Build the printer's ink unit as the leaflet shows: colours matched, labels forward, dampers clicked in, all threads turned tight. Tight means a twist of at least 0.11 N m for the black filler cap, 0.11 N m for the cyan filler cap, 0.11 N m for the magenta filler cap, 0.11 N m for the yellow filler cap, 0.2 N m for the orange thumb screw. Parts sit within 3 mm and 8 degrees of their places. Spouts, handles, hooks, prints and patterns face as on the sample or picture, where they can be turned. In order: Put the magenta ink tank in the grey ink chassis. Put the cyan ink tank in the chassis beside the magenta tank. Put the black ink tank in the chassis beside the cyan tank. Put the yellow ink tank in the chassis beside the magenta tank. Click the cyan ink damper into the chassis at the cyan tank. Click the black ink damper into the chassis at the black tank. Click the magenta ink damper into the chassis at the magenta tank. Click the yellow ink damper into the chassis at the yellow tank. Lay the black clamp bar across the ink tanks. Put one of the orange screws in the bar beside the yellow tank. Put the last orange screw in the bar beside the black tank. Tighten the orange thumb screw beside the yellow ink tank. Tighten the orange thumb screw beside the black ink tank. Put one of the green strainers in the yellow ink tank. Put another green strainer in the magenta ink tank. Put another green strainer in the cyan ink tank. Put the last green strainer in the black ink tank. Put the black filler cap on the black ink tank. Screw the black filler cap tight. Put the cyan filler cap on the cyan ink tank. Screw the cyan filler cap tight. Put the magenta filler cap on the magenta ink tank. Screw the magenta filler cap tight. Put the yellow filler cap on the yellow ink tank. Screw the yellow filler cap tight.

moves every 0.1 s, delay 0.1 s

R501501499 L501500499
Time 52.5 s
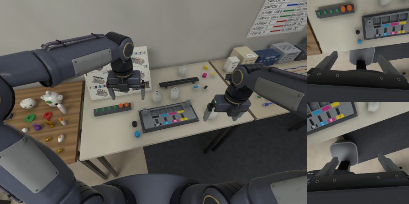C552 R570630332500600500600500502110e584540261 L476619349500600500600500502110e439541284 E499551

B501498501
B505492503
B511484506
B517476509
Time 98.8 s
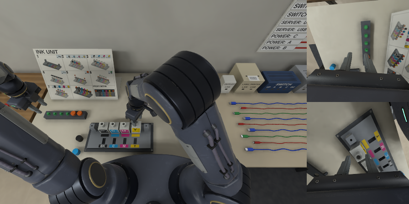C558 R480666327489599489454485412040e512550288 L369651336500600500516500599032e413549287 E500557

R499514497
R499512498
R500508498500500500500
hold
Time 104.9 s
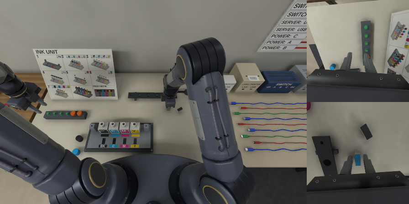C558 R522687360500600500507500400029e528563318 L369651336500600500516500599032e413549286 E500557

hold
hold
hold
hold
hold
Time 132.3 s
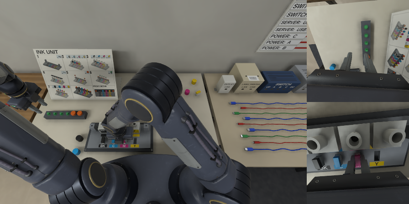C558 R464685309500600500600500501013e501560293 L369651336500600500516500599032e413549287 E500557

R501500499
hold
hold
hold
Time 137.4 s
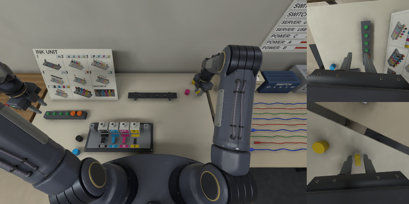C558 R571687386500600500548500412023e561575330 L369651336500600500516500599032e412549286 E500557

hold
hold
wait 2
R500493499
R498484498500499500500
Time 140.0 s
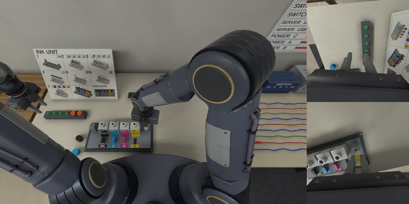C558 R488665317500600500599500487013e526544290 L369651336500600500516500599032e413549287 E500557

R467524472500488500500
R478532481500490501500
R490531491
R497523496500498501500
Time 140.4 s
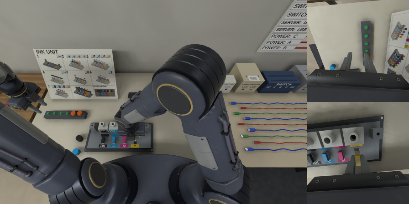C558 R478676309500600500600500501013e513551291 L370651336500600500516500599032e413549287 E500557

R501512499
hold
R501501500500500500500
hold
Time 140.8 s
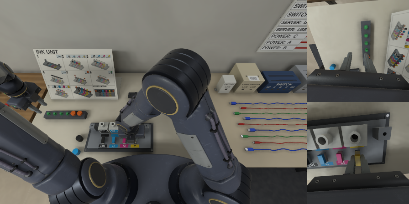C558 R478679309500600500600500501013e511552292 L370651336500600500516500599032e413549287 E500557

hold
R501502499
R501503499
R501506499
R501508499
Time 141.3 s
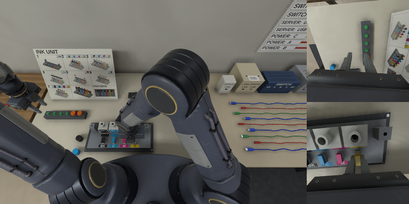C558 R478680309500600500600500501013e511553292 L369651336500600500516500599032e413549287 E500557

R501510499
R501510499
R501510500
R501510500
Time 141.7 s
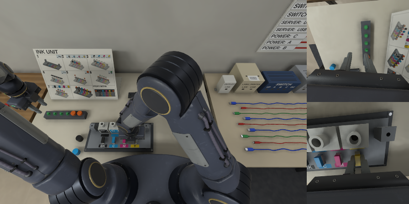C558 R478684309500600500600500501013e508556294 L370651336500600500516500599032e413549287 E500557

R501510499
R501513499
R501514499
R501512499
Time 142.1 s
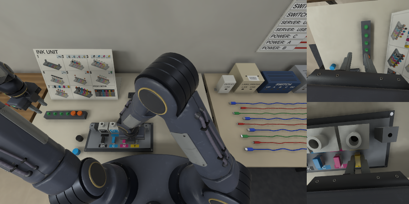C558 R478685309500600500600500501013e507556295 L369651336500600500516500599032e413549287 E500557

R501507499
R501501499500500500513
R501500499
hold
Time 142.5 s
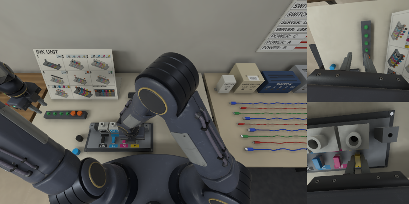C558 R478684309500600500600500501015e508556294 L369651336500600500516500599032e413549287 E500557

R501499499
hold
hold
hold
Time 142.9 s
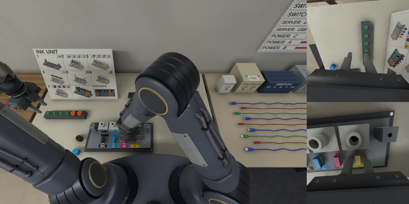C558 R478684309500600500600500501026e508555294 L369651336500600500516500599032e413549287 E500557

R501493499
R501482499
R501468500500498500500
R502460501500495500530
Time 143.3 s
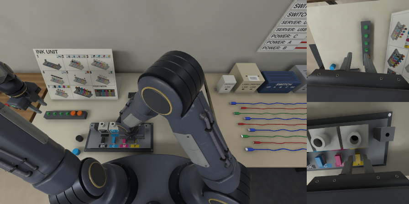C558 R478679309500600500600500501026e513551291 L370651336500600500516500599032e413549287 E500557

R504463509500489500500
R507472519500484500500
R509483527500482500500
R511489531500482500500
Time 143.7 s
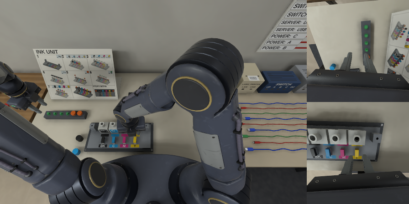C558 R479665314500600500598500518036e524546293 L369651336500600500516500599032e413549287 E500557

R511493533500481500500
R511496533500481500500
R511499533500481500500
R512501534500481500500
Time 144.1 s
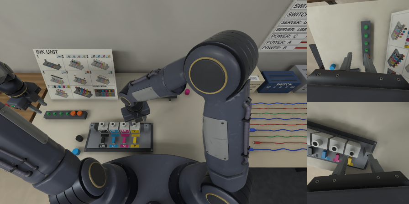C558 R483662328500600500590500544056e531548301 L369651336500600500516500599032e413549287 E500557

R512502534500480500500
R512503535501480500500
R511504533501481500500
R511505533500482500500
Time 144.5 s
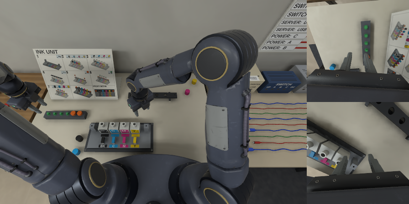C558 R488663343500600500574500567056e536553309 L369651336500600500516500599032e413549286 E500557

R512506533500481500500
R512507533500481500500
R511508532501481500500
R511509533501481500500
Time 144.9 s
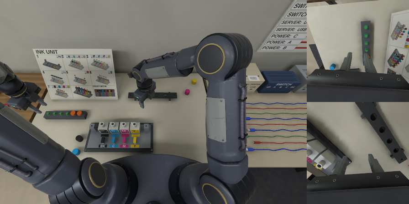C558 R492665357500600499553500585056e540560318 L369651336500600500516500599032e413549286 E500557

R511511533500481500500
R511512532500481500500
R511514531501481501500
R510516529501481501500
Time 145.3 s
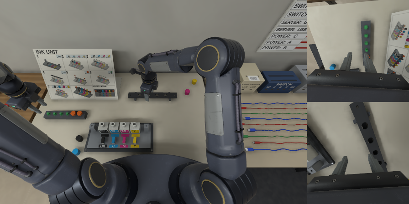C558 R496669371500600500528500596056e543569326 L369651336500600500516500599032e413549286 E500557

R509521526500481500500
R507524521500483500500
R505523513501488500500
R503519505501493500500
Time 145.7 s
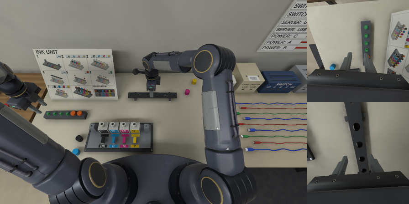C558 R499678381500600499503501600056e544579332 L369651336500600500516500599032e413549286 E500557

R500510500
R501504499
hold
hold
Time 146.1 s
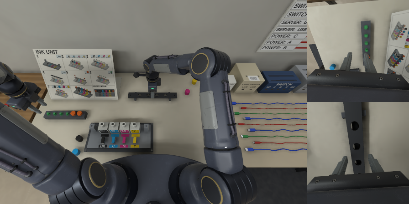C558 R499681382500600500499500600056e543580333 L369651336500600500516500599032e413549286 E500557

R500506498
R500511498
R500514499
R501513499
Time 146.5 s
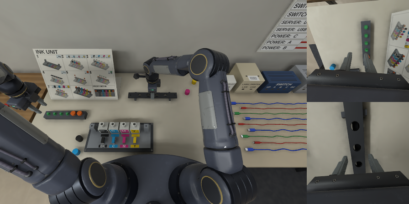C558 R499685382500600500499500600056e542582334 L369651336500600500516500599032e413549286 E500557

R501509499
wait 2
R501500499500500500460
R501500499500500500460
R501500499500500500460
hold
